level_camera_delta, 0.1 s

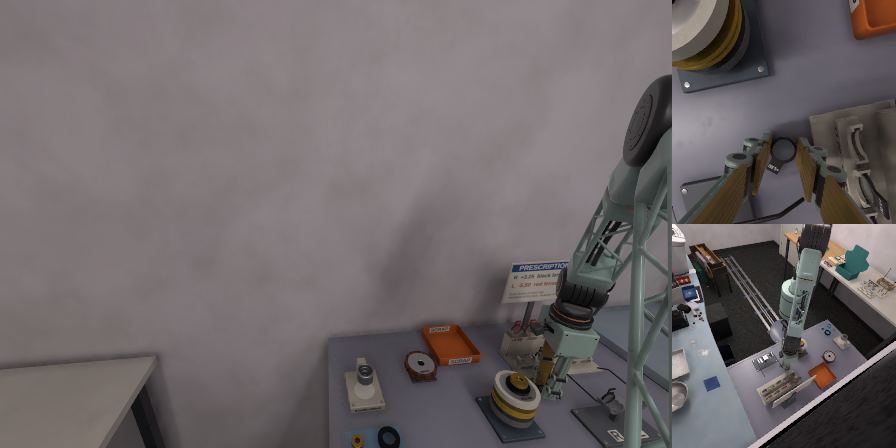R 624 726 592, 0 100 0, 23 0 97, 36. Camera 757, 0 34 94, 100 0 0

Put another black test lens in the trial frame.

R488500498500515500494
